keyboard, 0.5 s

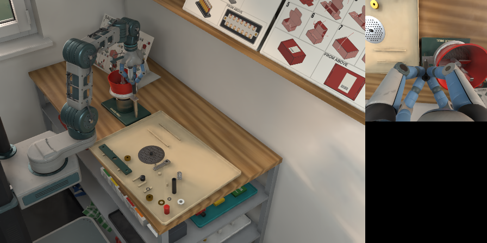R -220 1030 1583, 0 100 0, 6 0 100, 12, tips 0 -16 157, 15 0 157, 0 16 157, -16 0 157. Base. Camera 1263, 0 63 78, 100 -1 0

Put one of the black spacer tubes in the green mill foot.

> f24 x12
